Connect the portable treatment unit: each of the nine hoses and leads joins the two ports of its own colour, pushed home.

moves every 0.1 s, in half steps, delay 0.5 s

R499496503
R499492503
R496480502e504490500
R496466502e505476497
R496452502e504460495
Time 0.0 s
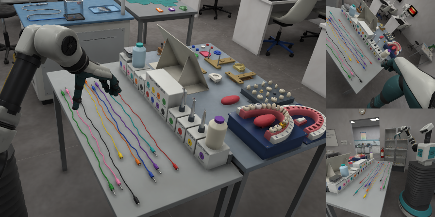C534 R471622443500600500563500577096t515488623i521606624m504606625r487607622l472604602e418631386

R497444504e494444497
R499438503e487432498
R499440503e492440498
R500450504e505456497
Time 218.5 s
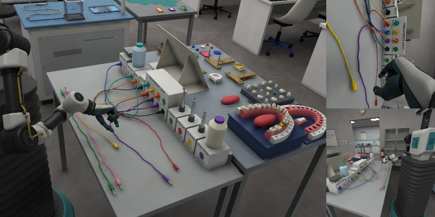C534 R472729544561573467549498587014t515527625i515566625m507544574r490540566l478539560e400686466

R490510482497510499500
hold
hold
hold
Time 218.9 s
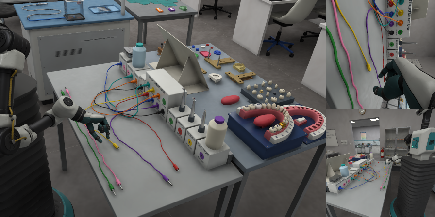C534 R463734530550572452569499572014t515527625i515566626m507544574r490540566l478539560e387687466

hold
hold
R500498504
R501498506
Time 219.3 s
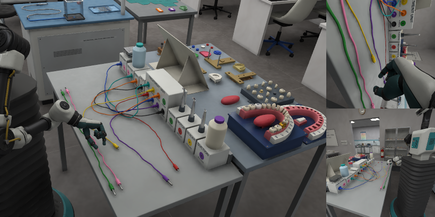C534 R461736525547571447575500566014t515527625i515566625m507544574r490540566l478539560e383687466

hold
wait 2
B500497497
R499498503 B501489488
B502478475
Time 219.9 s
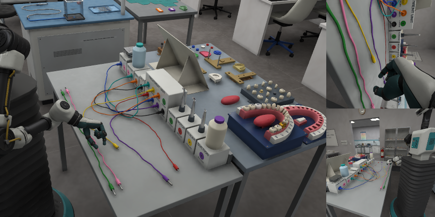C534 R461736525547571447575500566014t515527625i515566625m507544574r490540566l478539560e383687466

B502468463
B502461456
B502457453
B501458453
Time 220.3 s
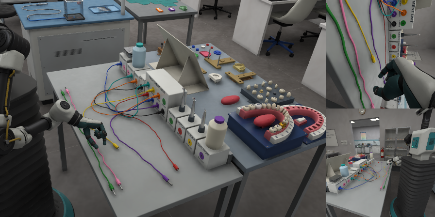C534 R461736524547571447575500566013t515527625i515566626m507544574r490540566l478539560e383687466

B501463457
B501471466
R493494508 B501482478
hold
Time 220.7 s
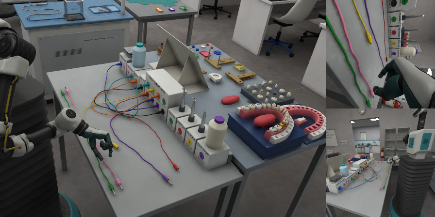C534 R471737504540571442582500557014t515527625i515566626m507544574r490540566l478539560e386687456

hold
hold
hold
hold
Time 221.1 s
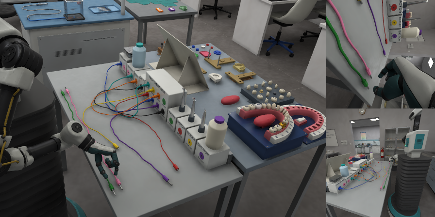C534 R478737480533571438589500547014t515527625i515566625m507544574r490540566l478539560e387687443

hold
hold
hold
hold
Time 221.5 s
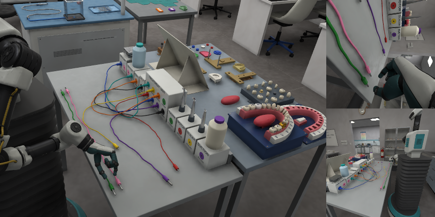C534 R477736481533571437589500546014t515527625i515566626m507544574r490540566l478539560e387688443

R501484502
R502476499500498500500
R502492499
R502514499
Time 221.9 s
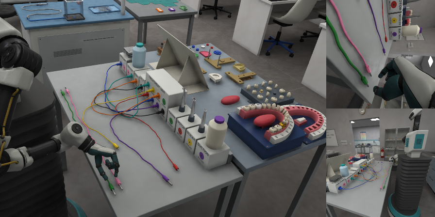C534 R478737480533571438589500547014t515527625i515566625m507544574r490540566l478539560e388687442

R501516502
hold
hold
hold
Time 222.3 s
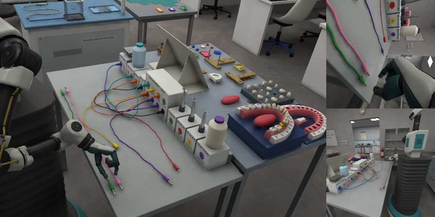C534 R478734480533571438588500547013t515527625i515566625m507544574r490540566l478539560e389685440

hold
B500499499
B501498496
B501498495
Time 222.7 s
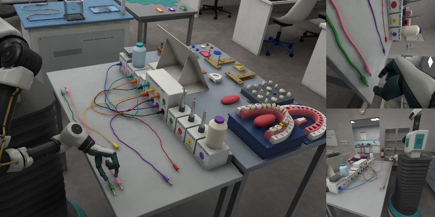C534 R478737480533571438588500547013t515527625i515566626m507544574r490540566l478539560e389686441

hold
hold
hold
R500484504
R501476506
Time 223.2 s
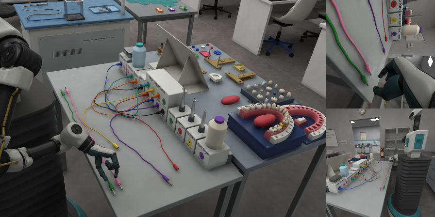C534 R478737479533571438588500547014t515527625i515566626m507544574r490540566l478539560e389686441

R501492506
R500514504
R500514504
hold
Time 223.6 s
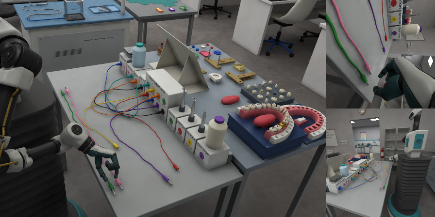C534 R478736479533571438589500546014t515527625i515566626m507544574r490540566l478539560e389686440

hold
R501498502
hold
hold
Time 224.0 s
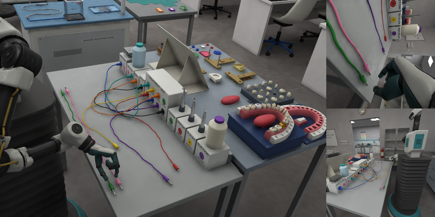C534 R479737479533571437589500546013t515527625i515566625m507544574r490540566l478539560e388687441

B498499501
B497499501
hold
hold
hold
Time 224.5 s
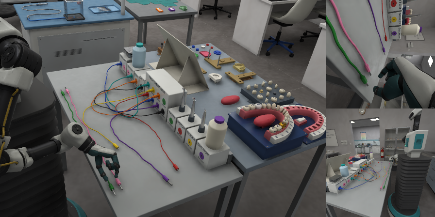C534 R479737479533571438589500546013t515527625i515566626m507544574r490540566l478539560e389687441

hold
hold
hold
R499510503
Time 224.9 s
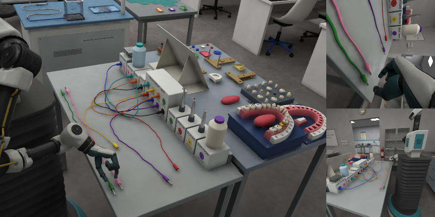C534 R478737478533571438588500547014t515527625i515566625m507544574r490540566l478539560e388687440

R501526502
R501536502
R501538502
R499536503
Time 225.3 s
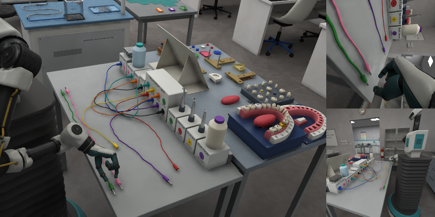C534 R478737479533571438589500547013t515527625i515566625m507544574r490540566l478539560e388687440

R499530503
R499522503
R502514504
hold
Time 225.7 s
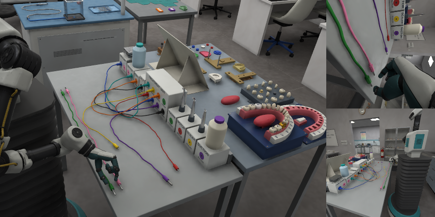C534 R479742479533571437589500547013t515527625i515566625m507544574r490540566l478539560e387689443

Ri500501500
Rt501507499i500496500
hold
Rt501506500i500495500
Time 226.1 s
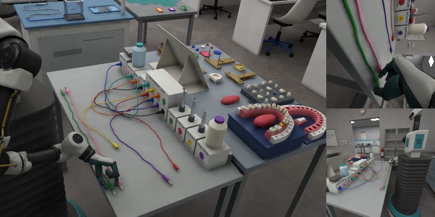C534 R478748479533571437589500547013t515527625i515566625m507544574r490540566l478539560e386690445

R498502501t501504500i501494500
Rt501504500i501493500
Rt500505500i501492500
Rt500505500i501491499
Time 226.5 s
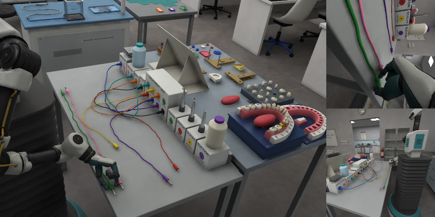C534 R479749479533571438588500547010t514529624i515565626m507544574r490540566l478539560e386690446

Rt501503499i502491497
Rt502512495i503482493m500500498r500500497l501501498
Rt503521491i505474489m500500497l501500497
Rt503524490i505473488m500500497r500500497l501500497
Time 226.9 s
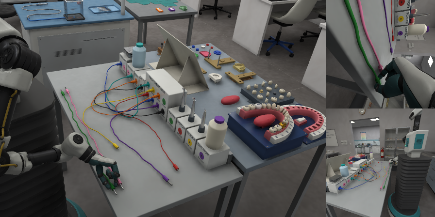C534 R479749479534571438588499547004t515535624i515562627m507544574r490540566l478539560e386691446

Rm500500497r500500497l501500497
Rm500500497r500500497
Rm500500497r500500497l500500498
Rm500500497r500500497l500500498
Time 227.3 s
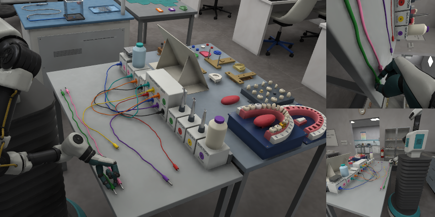C534 R479749479534571438588499547001t515536624i515559626m507544572r490540564l479539558e386691446

hold
R499490503m500500497r500501497l500501498
R501468511
R512446530498494501500t502519492i504477490m500500497r500501498l500501498
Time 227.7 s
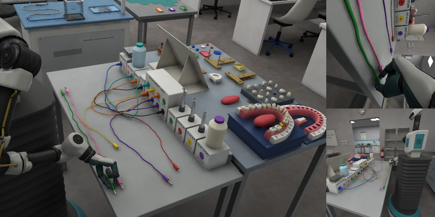C534 R479749479534571438588499547000t515537624i516559626m507544569r490540561l479539555e386690446

R523438558498486501500t501512496i502484494m500500497r500501498
R529444575500476500500t501510497i502486496m500501498l500501499
R531456579500468500500i502487496r499501499l500501499
R528470573501462502500t501512496i502486495r499502499
